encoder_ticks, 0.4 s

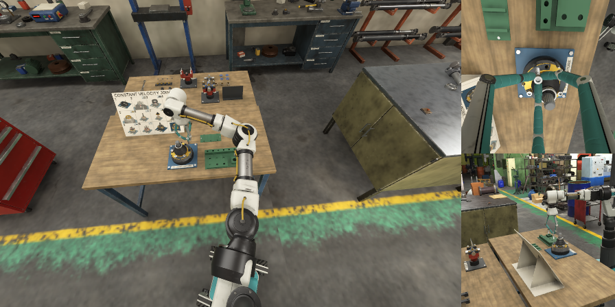R joints 94 85 -76 87 91 -102 -78, 464 -661 157, 2 4 -100, 15 99 4, 10, tips 0 -11 197, 10 6 198, -10 6 198. Torso joints 315. Base. Head -76 56. Camera 47 -82 988, 13 -54 -83, -97 -24 0
3116,3012,1179,3043,3085,882,1159,10,0,-11,197,10,6,198,-10,6,198,315,0,0,2048,1184,2685

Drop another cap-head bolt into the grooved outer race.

3089,2952,1177,2955,3061,919,1128,0,0,2,192,-11,-6,189,10,-6,188,315,0,0,2048,1184,2685
